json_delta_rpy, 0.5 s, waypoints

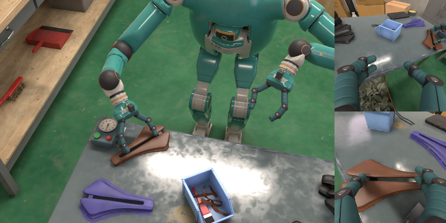R 672 -221 37, 49 58 -65, 80 -60 7, 109, tips 0 -63 146, 12 62 147, -12 64 147. L 538 170 148, 74 -35 -58, -42 -91 0, 60, tips 0 39 146, 12 -38 147, -12 -38 147. Camera 1410 85 1089, -63 -18 -75, -25 97 -2

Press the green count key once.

{"right": {"position": {"x": 0.5, "y": 0.0, "z": 23.5}, "rotation": {"roll": 0.0, "pitch": -0.1, "yaw": -0.1}, "grip": 0.87, "thumb": {"thumb_x": 0.0, "thumb_y": -1.0, "thumb_z": 0.0}, "index": {"index_x": 0.0, "index_y": 0.3, "index_z": -0.1}, "middle": {"middle_x": 0.0, "middle_y": -0.4, "middle_z": 0.4}}, "left": {"position": {"x": -0.1, "y": 0.2, "z": 0.0}, "thumb": {"thumb_x": 0.0, "thumb_y": -0.5, "thumb_z": -0.4}, "index": {"index_x": 0.0, "index_y": -0.1, "index_z": -0.1}, "middle": {"middle_x": 0.0, "middle_y": -0.1, "middle_z": -0.1}}}
